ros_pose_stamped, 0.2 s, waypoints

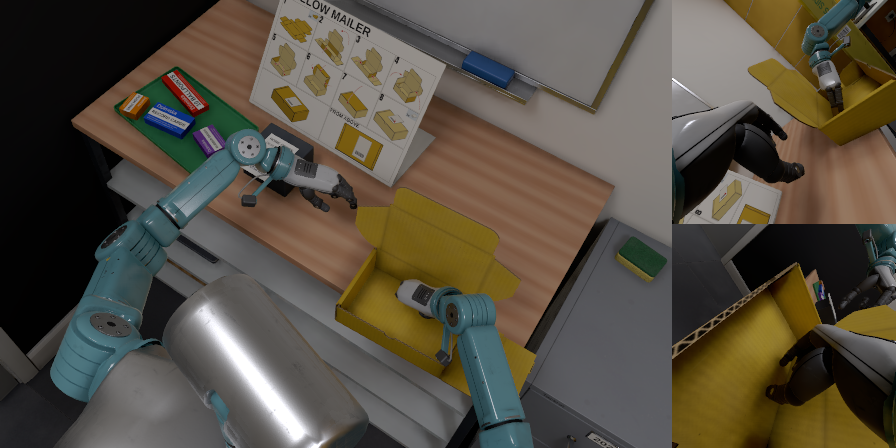R 583 -16 778, 37 0 -93, 2 100 1, 22, tips 14 20 124, 15 72 125, 6 44 74. L 622 208 891, 26 -38 -89, -33 83 -45, 29, tips 15 -16 125, 15 -76 125, 7 -44 74. Base. Camera -50 -183 1991, 48 28 -83, 56 -83 4
right_pose: {position: {x: 0.5833, y: -0.0164, z: 0.7776}, orientation: {x: 0.013, y: 0.982, z: 0.003, w: 0.188}}
right_gripper: {position: 0.0221}
right_thumb: {thumb_x: 0.0140, thumb_y: 0.0205, thumb_z: 0.1243}
right_index: {index_x: 0.0153, index_y: 0.0716, index_z: 0.1254}
right_middle: {middle_x: 0.0063, middle_y: 0.0436, middle_z: 0.0744}
left_pose: {position: {x: 0.6220, y: 0.2082, z: 0.8910}, orientation: {x: -0.195, y: 0.952, z: -0.218, w: 0.092}}
left_gripper: {position: 0.0286}
left_thumb: {thumb_x: 0.0152, thumb_y: -0.0164, thumb_z: 0.1246}
left_index: {index_x: 0.0149, index_y: -0.0764, index_z: 0.1253}
left_middle: {middle_x: 0.0066, middle_y: -0.0438, middle_z: 0.0742}
base: {forward: 0.0000, left: 0.0000, turn_left: 0.000}

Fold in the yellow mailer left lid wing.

right_pose: {position: {x: 0.5802, y: -0.0173, z: 0.7628}, orientation: {x: 0.012, y: 0.983, z: 0.002, w: 0.183}}
right_gripper: {position: 0.0217}
right_thumb: {thumb_x: 0.0151, thumb_y: 0.0213, thumb_z: 0.1245}
right_index: {index_x: 0.0154, index_y: 0.0727, index_z: 0.1255}
right_middle: {middle_x: 0.0063, middle_y: 0.0436, middle_z: 0.0748}
left_pose: {position: {x: 0.6340, y: 0.2082, z: 0.8899}, orientation: {x: -0.195, y: 0.952, z: -0.217, w: 0.093}}
left_thumb: {thumb_x: 0.0153, thumb_y: -0.0161, thumb_z: 0.1245}
left_index: {index_x: 0.0149, index_y: -0.0761, index_z: 0.1253}
left_middle: {middle_x: 0.0066, middle_y: -0.0438, middle_z: 0.0741}
